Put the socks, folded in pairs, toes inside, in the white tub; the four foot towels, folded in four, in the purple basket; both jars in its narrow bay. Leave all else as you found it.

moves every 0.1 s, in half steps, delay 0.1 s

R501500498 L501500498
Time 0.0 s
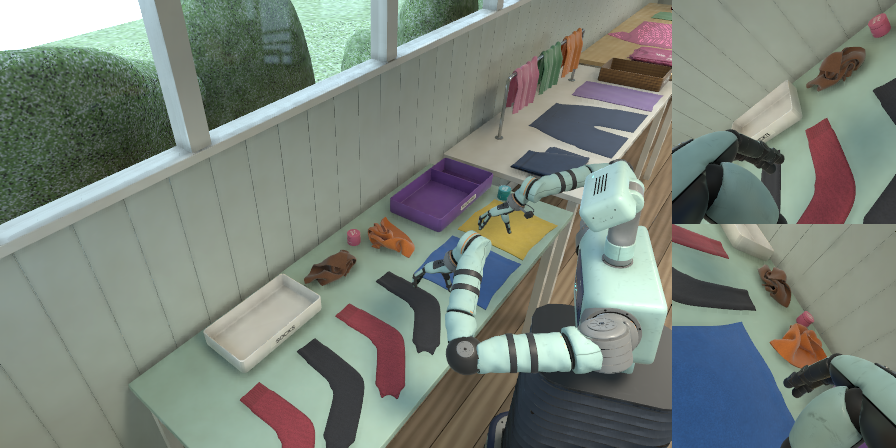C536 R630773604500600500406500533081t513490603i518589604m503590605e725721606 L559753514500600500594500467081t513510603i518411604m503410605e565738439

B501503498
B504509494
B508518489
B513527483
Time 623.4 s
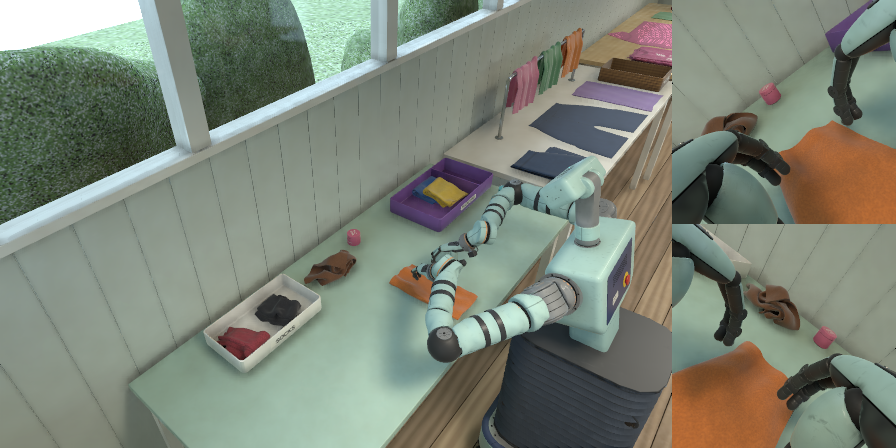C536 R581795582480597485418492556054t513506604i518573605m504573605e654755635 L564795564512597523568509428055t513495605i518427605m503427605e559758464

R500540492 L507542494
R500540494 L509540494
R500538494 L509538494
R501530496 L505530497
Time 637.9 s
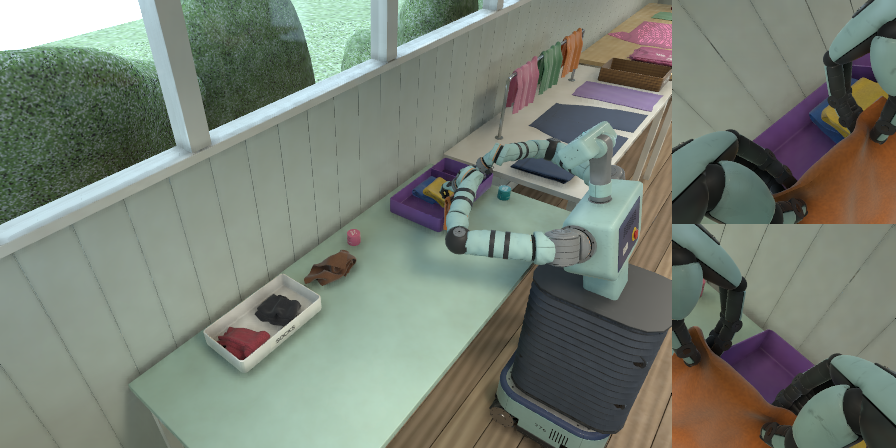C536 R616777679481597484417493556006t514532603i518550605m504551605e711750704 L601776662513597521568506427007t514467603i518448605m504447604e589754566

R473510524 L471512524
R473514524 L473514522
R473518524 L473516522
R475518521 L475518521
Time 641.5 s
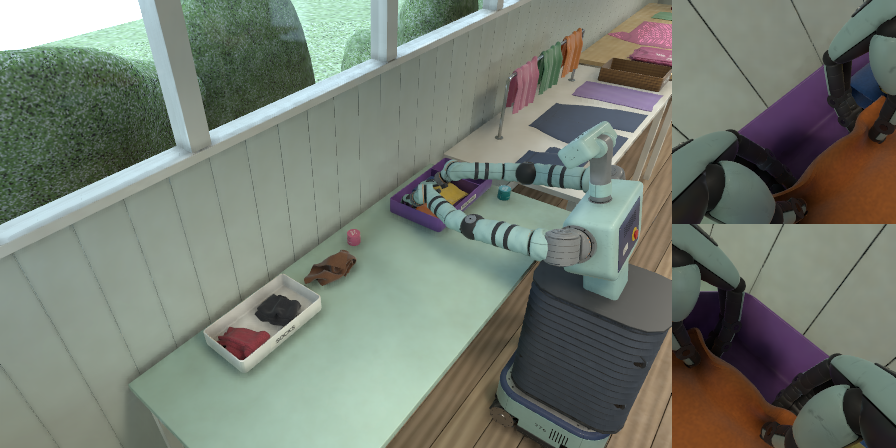C536 R582808708478597486418490556005t514533603i518551605m504551605e682764681 L567808690510597523568510427007t514467603i518448605m504447604e609763596

R497502503t499500500i500498499m500499499 L497500503502500501500t499501500i500502499m500501500
R499502502t498490501i500505500m500505500 L498502501t499510501i500496500m500497500
R499502502502500501500t498492501i500503500m500503500 L498502501t499508501i500498500m499499500
R497500503503500503500t498486501i500508500m500508500 L499500502502498501500t498514501i500492500m499493500
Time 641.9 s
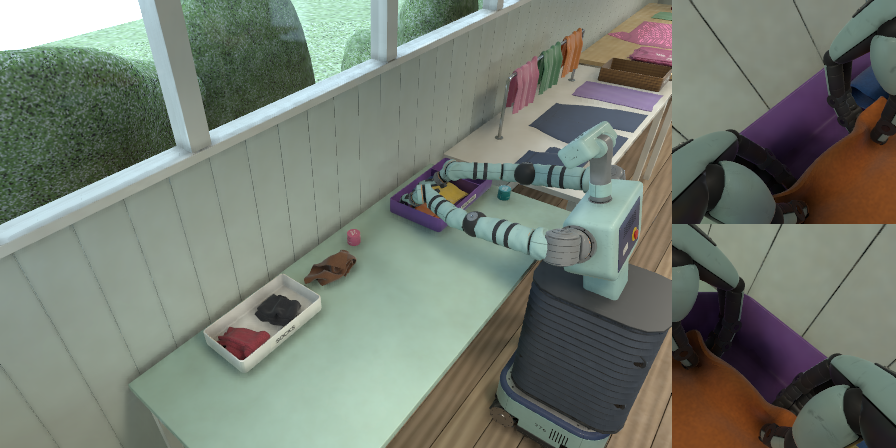C536 R581808709478596486418489556010t514530603i518553605m504553605e680763679 L566808691510596524568511428011t514470603i518447605m504446605e611762598

R497498503t498490501i500503500m500503500 L499498502503498503500t498510501i500496500m500497500
R497496503503500503500t498485501i500507500m500507500 L496496501503500503500t498516500i500492500m500493500
R498496501t498490500i500502500m500502500 L496496501t498511500i500499500m500499500
R501496502501500504500t498486500i500507500m500507500 L498496501503500503500t498514500i500495500m500494500
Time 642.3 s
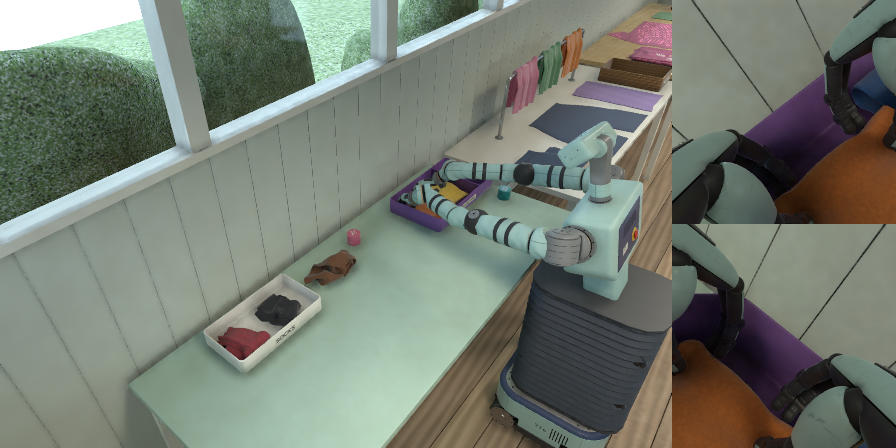C536 R579808710476596487418486556027t513519604i518559605m504559605e679762678 L564808692508596526568514428028t513481604i518440605m503441605e613761600

R501492502t498488499 L502492499t498511500i500496500
R499484498502500501500i500504500m500504500 L501484498
R503474497502500501500 L501474498502500501500
R505462497t499500500 L503460497t499500500
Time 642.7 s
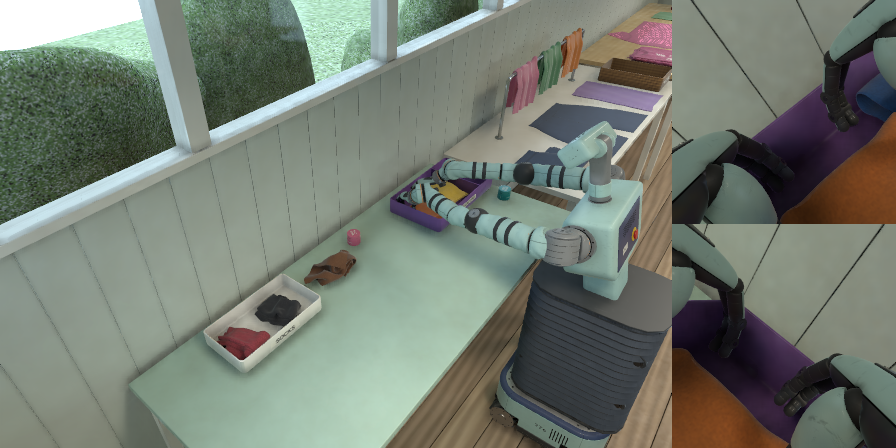C536 R579806711474596488418484555046t512507604i518565605m504565605e679762678 L564806693507596527568515428046t512493604i518435605m503435605e613760600

R503452497501500502500t501506501 L505452495501500502500t501494500
R503448497t501508501 L503448495t501492500
R504448499501500502500 L503448497
R507450496 L504450493
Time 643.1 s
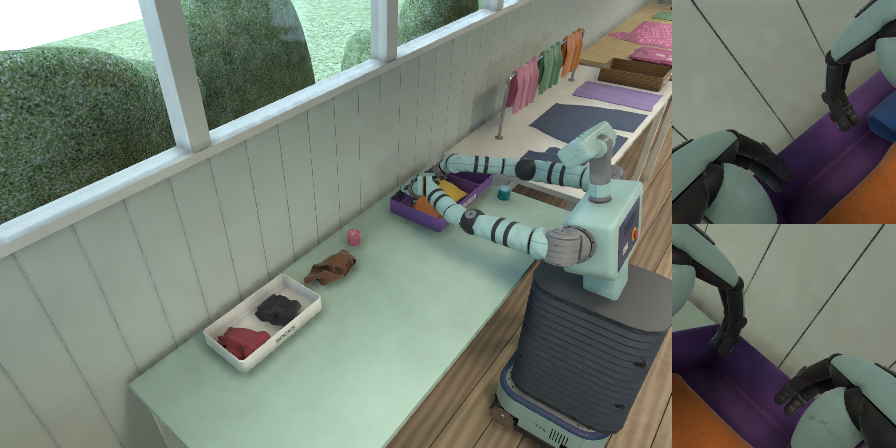C536 R579796710473596489419483556043t512509604i518565605m503565605e681759682 L564796693506596528568517429043t512490604i518434605m503435605e608758597

R515452496500500500500 L507452486m500499500
R523454494499500498500 L510454477
R533454493i500501500m500501500e531480531 L512454468499500498500t500500501i500499500e465486462
R543454491497500497500 L514454459497500497500e466484457
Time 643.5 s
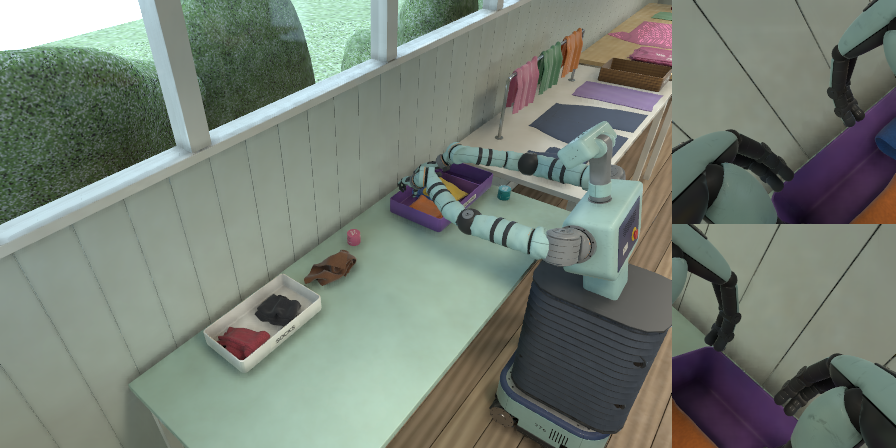C536 R582785710473596489419483556040t512513605i518565605m503565605e685755687 L565785690506596528568517429040t513487604i518434605m503434605e603755592

R551454489497500495500t500499500i500501500m500501500 L518452452497502495500t500501500m500499500
R559454489497500495500i500501500m500501500 L521452445497502495500
R565452489495498495500t500498500i500501500m500501500 L521452439495500495500t500501500i500499500m500499500
R569452488494498493500i500501500m500501500 L524454434494500493500t500501500m500499500
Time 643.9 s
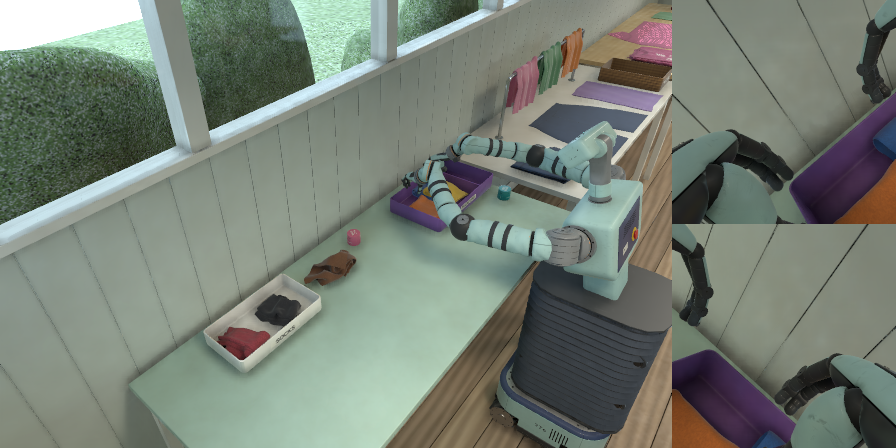C536 R591776708475596489419485556041t512512605i518566605m503566605e695751696 L568776682508596527568515428041t513488605i518434605m503434605e595752581

R567456487494500493500 L524456434494502493500
R543472491497500495500 L516472459495502495500
L505490486
hold
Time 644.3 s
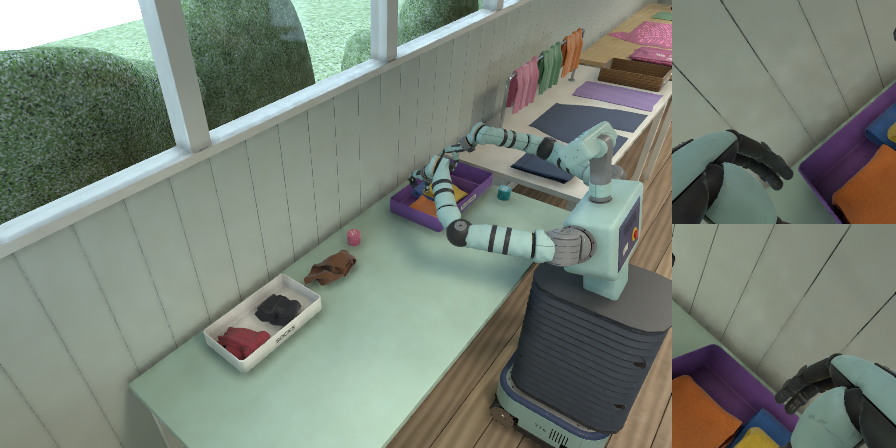C536 R605766706478597486418490557043t512511605i518567605m503567605e705747701 L572766668511597523568510428043t512489605i518433605m503433605e590749570

hold
hold
R503498497 B500505500
B499513500
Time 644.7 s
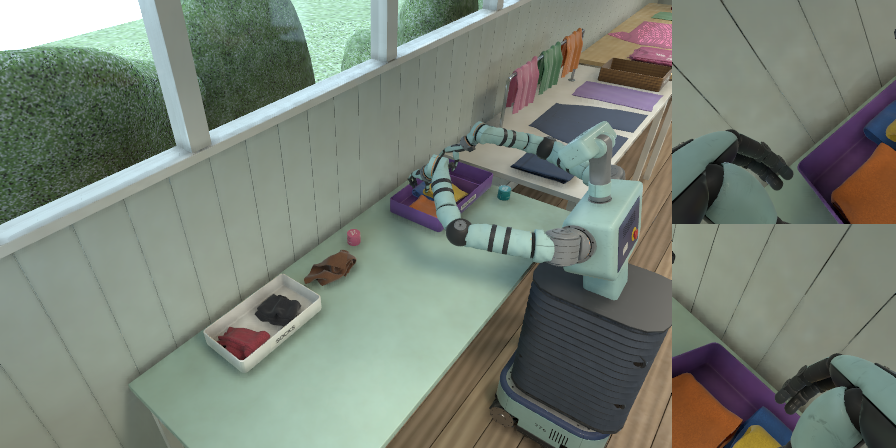C536 R605766706479597485418491556044t512511605i518567605m503567605e705747701 L572766668512597522568508427043t512489605i518433605m503433605e590749570

B498522500
B497531500
B497540500
B497547499
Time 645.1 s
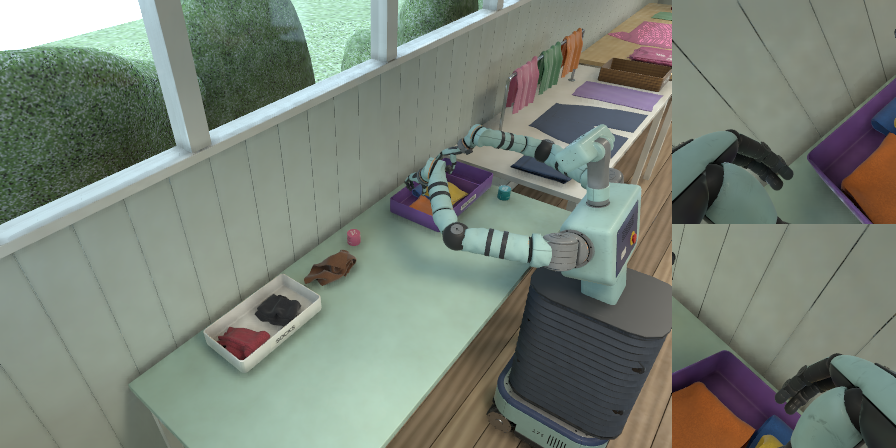C536 R600766699479597485418491556044t512511605i518567605m503567605e700747694 L567766661512597522568508427043t512489605i518433605m503433605e585749563

B496553499
B495558500
B495562500
B495565500
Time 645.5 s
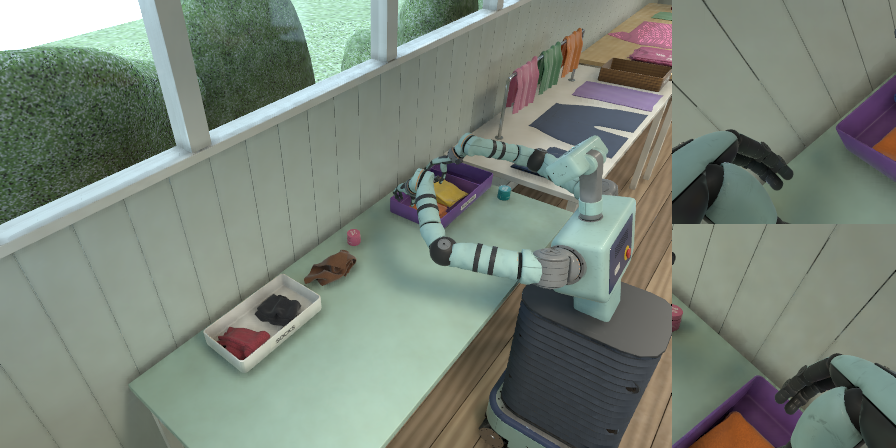C536 R586766680479597485418491556044t512511605i518567605m503567605e686747675 L553766642512597522568508427043t512489605i518433605m503433605e571749544

B495566500
B495566500
B495565500
L504500499 B495563499
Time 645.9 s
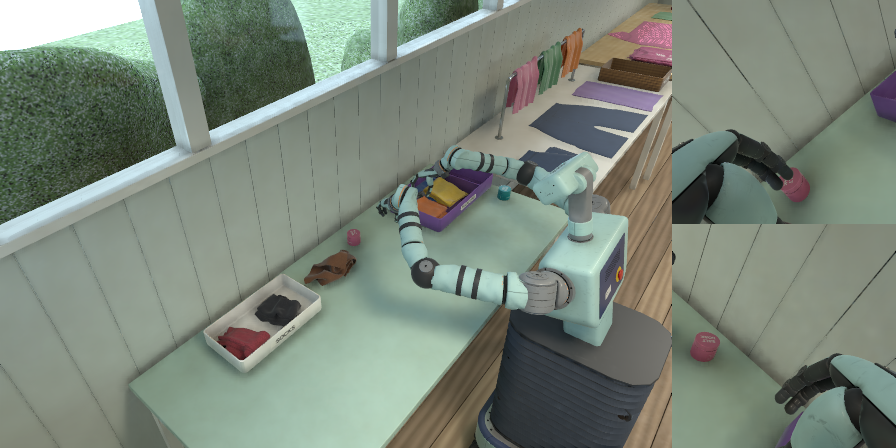C536 R569766656479597485418491556044t512511605i518567605m503567605e669747651 L536766618512597522568508427043t512489605i518433605m503433605e553749520

B495559499
B496554500
B496548500
B497541500
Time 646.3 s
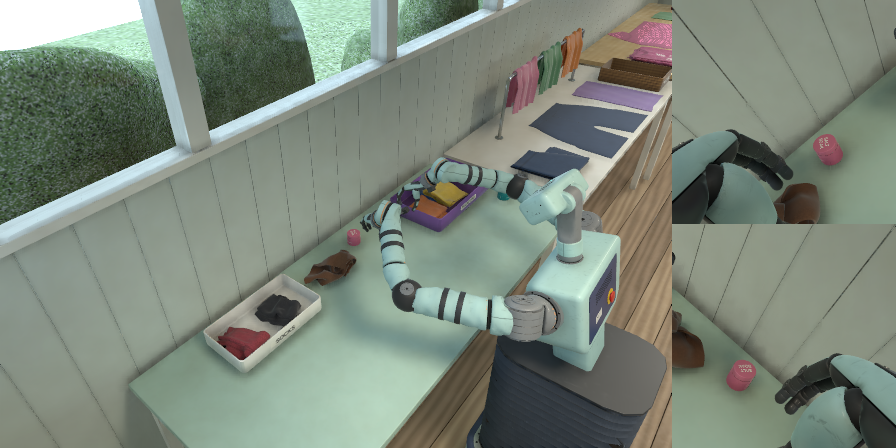C536 R555766636479597485418491557044t512511605i518567605m503567605e653747630 L522766599512597522568508427043t512489605i518433605m503433605e538749499

B498533500
B498524500
B498515500
hold
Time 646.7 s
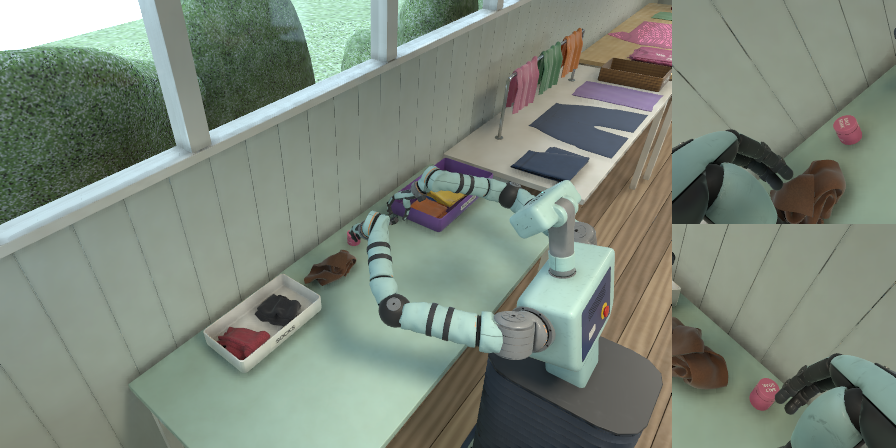C536 R544766622480597485418491557044t512511605i518567605m503567605e644747617 L511766584512597522568508427043t512489605i518433605m503433605e529749487

hold
hold
hold
hold
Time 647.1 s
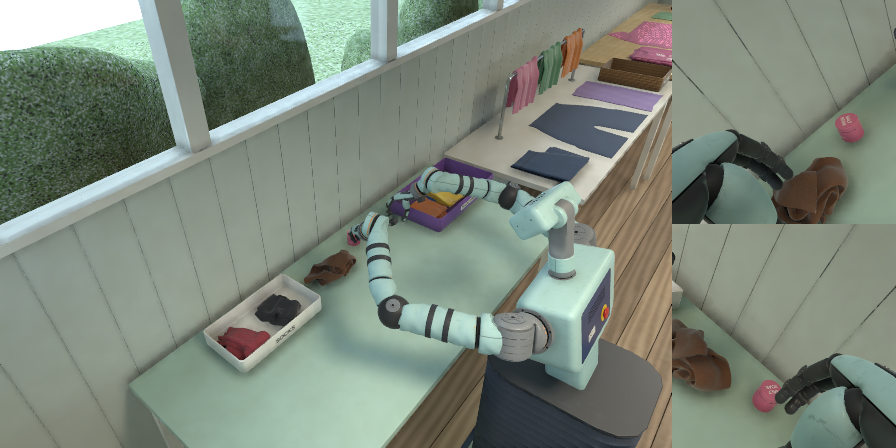C536 R544766621479597485418491557044t512511605i518567605m503567605e643747616 L511766583512597522568508427043t512489605i518433605m503433605e528749486

hold
hold
hold
L494510508503498510500t500499500i500501500m500501500
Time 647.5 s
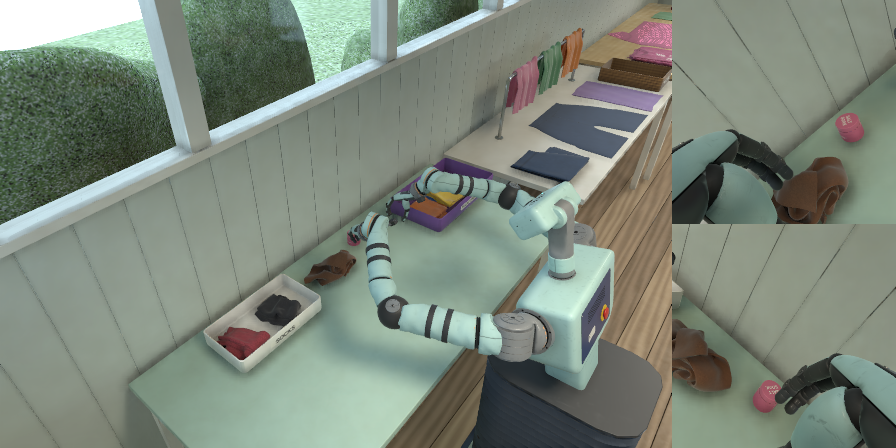C536 R544766621479597485418491557044t512511605i518567605m503567605e643747616 L511766583512597522568508427043t512489605i518433605m503433605e528749486

L483520515507494519500t500498500i500502500m500502500
L480524518508492523500t501495500i500503500m500501500
L482526519507494521500t500498500i500502500m500502500
L482528517507494521500t500496500i500503500
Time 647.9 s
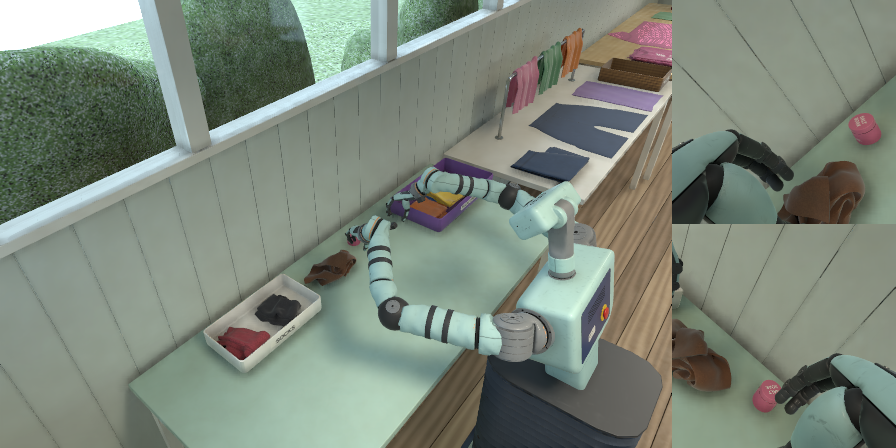C536 R544766621479597485418491557044t512511605i518567605m503567605e643747616 L507769586500597526569519430040t513487605i518435605m503434605e528752487

L482530517507492521500t500491499i500506499m500504500
L482532517507494521500t500501500i500501500m500501500
L482532517507494521500t500502500i500498500
L482536517507494521500
